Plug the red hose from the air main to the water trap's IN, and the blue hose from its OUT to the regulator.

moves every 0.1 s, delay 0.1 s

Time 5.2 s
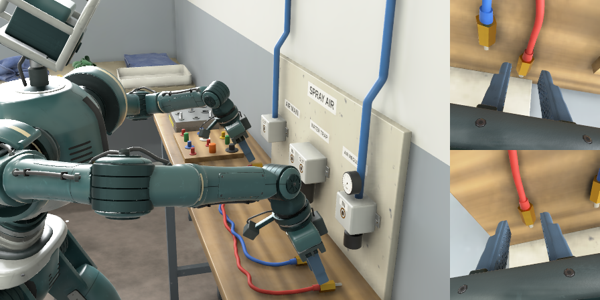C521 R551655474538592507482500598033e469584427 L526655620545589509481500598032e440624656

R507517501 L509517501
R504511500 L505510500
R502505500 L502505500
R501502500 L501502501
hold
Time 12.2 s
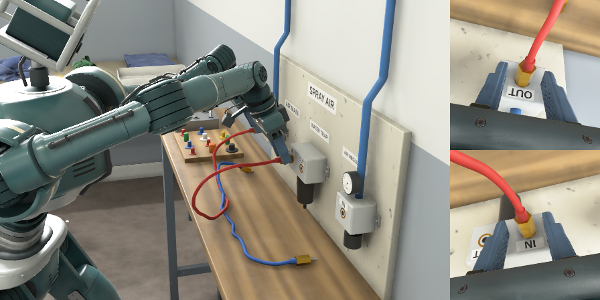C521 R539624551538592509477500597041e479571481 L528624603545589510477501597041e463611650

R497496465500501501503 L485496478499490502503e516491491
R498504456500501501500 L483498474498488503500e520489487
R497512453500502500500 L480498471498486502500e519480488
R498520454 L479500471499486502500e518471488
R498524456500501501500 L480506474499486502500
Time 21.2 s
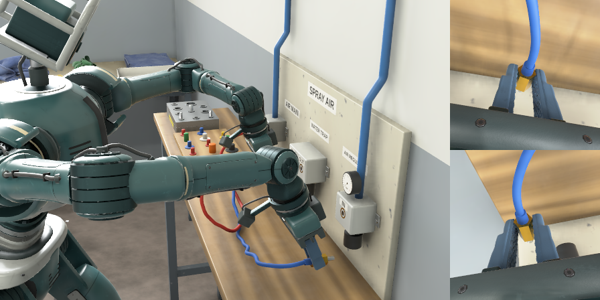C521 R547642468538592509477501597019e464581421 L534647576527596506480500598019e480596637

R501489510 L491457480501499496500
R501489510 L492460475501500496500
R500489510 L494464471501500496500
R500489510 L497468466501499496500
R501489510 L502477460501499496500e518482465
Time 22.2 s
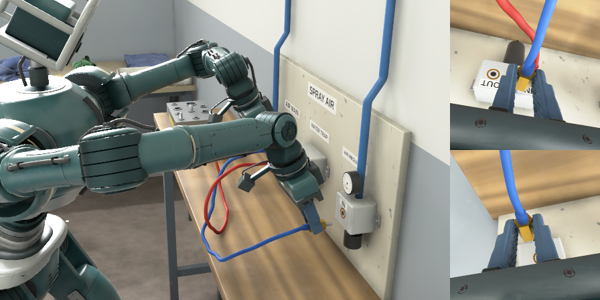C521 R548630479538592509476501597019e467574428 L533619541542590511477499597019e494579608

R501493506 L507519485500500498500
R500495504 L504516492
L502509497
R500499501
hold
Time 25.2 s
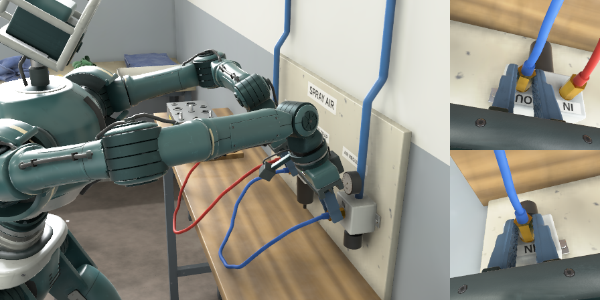C521 R557627483538592509477500597019e473576437 L545627535544589511477500597019e498583601

L500500500
hold
R500500500500500500522 L500500500500500500523
hold
hold
hold
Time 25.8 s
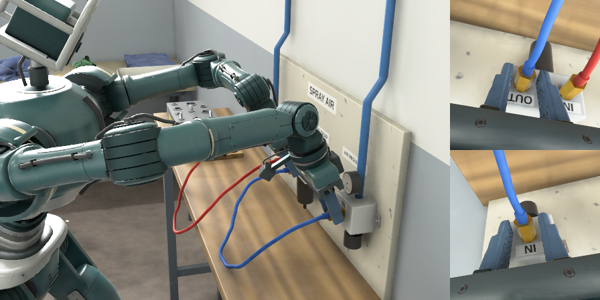C521 R557627483538592509477500597036e473576437 L545627535544589511477500597034e498583600

hold
hold
R499498500 L499498500
R495488499 L494488499
R490476498500500500519 L488477497500500500519
R484467496e488480493 L482468495
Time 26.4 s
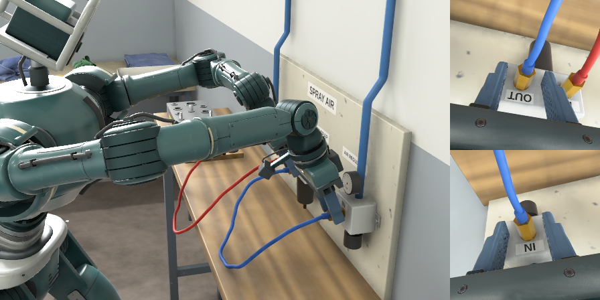C521 R556625483538592509477500597041e472575436 L544625535544589511477500597042e497583600

R479464495500500500528 L478465495500500500525
R475464494 L475465494
R474467494 L474468494e492474496
R477476495 L478475495e490472497
R482484496 L483483496e492481498
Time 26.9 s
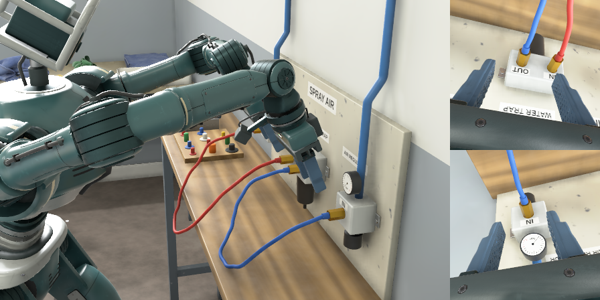C521 R545607480538592509477500597056e463565430 L532607532545589511477500597070e495572599

R491492498 L491492498
hold
hold
hold
hold
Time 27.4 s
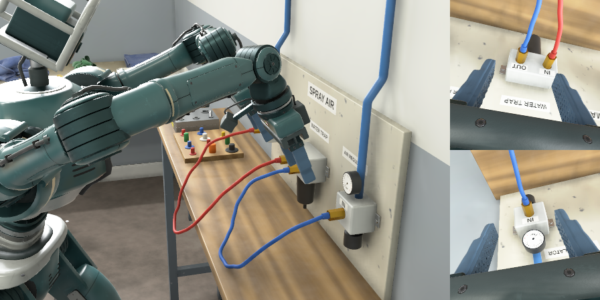C521 R540602479538592509477500597069e460563428 L527603531544589511477500597070e493567598

hold
L500500500
hold
hold
hold
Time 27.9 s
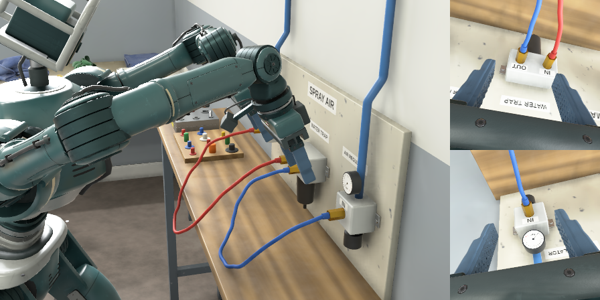C521 R540602479538592509477500597069e460563428 L527603531544589511477500597070e493567598

hold
hold
hold
hold
hold
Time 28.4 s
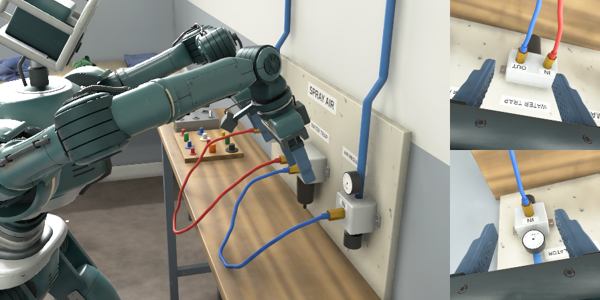C521 R540602479538592509477500597069e460563428 L527603531544589511477500597070e493567598

done
